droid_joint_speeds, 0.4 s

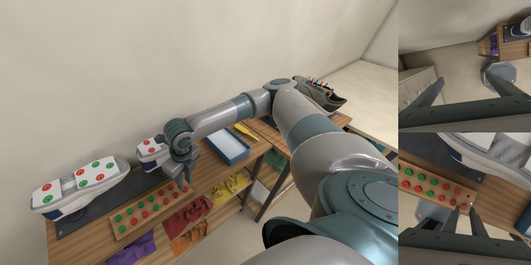R joints 74 46 -93 130 72 -86 69, 443 -191 56, 0 0 -100, 28 -96 0, 31. L joints 136 86 -120 115 100 -103 29, 427 534 295, 0 0 -100, 0 -100 0, 128. Torso joints 732. Base. Head -33 44. Camera 123 -43 653, 60 -40 -69, -55 -83 0

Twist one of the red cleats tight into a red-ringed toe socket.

[-0.06, -0.02, -0.07, -0.06, -0.09, 0.06, -0.02, 0.76, 0.00, 0.00, 0.00, 0.00, 0.00, 0.00, 0.00, 0.00, -0.001, 0.000, 0.000, 0.000, 0.00, 0.00]
